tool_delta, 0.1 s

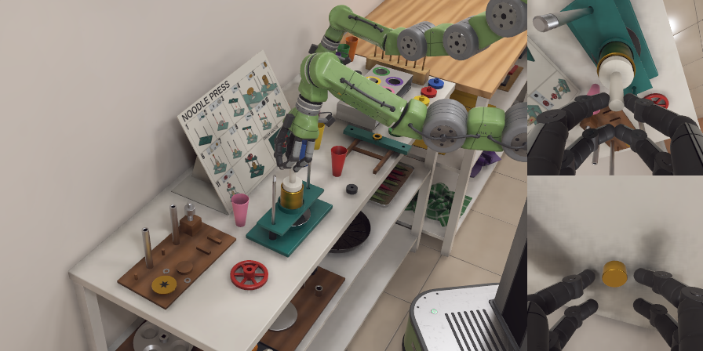R 174 1195 2038, -34 94 1, -3 0 -100, 39, tips 18 -28 146, 18 27 146, -18 28 147, -18 -27 147. L 70 1012 1338, -27 95 -14, 45 0 -90, 11, tips 18 15 147, 18 -13 147, -18 -7 145, -18 7 145. Base. Camera 1216, 1 62 79, 100 -1 0

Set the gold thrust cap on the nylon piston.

R501500501500500500499t500500500i500501501m500500500r500500500 L503500509500500500489t500493497i500510497m500503499r500497499 B500500500
